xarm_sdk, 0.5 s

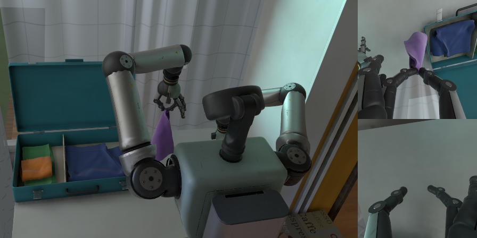R 564 -260 144, 8 -18 -98, -100 -1 -8, 43, tips 0 -31 145, 23 102 129, 0 30 147, -23 103 129. L 559 53 417, 14 -1 -99, 34 94 4, 0, tips 0 11 143, 23 -77 145, 0 -7 144, -23 -78 145. Base. Camera -670 447 1320, 76 -28 -59, -26 -96 13
right.set_servo_cartesian([564.1, -259.8, 144.1, -175.3, -10.3, -90.1])
right.set_gripper_position(290)
right.move_thumb(0.0, -31.2, 144.9)
right.move_index(23.0, 102.2, 129.1)
right.move_middle(0.0, 29.6, 146.5)
right.move_ring(-23.0, 102.7, 129.1)
left.set_servo_cartesian([558.8, 52.9, 417.4, 177.8, 7.5, 159.9])
left.set_gripper_position(1)
left.move_thumb(0.0, 10.7, 143.0)
left.move_index(23.0, -77.4, 145.4)
left.move_middle(0.0, -7.0, 143.9)
left.move_ring(-23.0, -77.8, 144.8)
base.move(0.0, 0.0, 0.0)

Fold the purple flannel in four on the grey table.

right.set_servo_cartesian([564.2, -259.8, 144.0, -175.3, -10.3, -90.1])
right.set_gripper_position(292)
right.move_thumb(0.0, -31.3, 144.9)
right.move_index(23.0, 102.5, 129.2)
right.move_middle(0.0, 29.1, 146.4)
right.move_ring(-23.0, 102.9, 129.2)
left.set_servo_cartesian([558.8, 52.9, 417.5, 177.9, 7.5, 159.9])
left.set_gripper_position(0)
left.move_thumb(0.0, -12.2, 130.0)
left.move_index(23.0, -77.2, 145.6)
left.move_middle(0.0, 25.1, 122.3)
left.move_ring(-23.0, -77.7, 144.7)
base.move(-0.2, 0.0, 0.0)
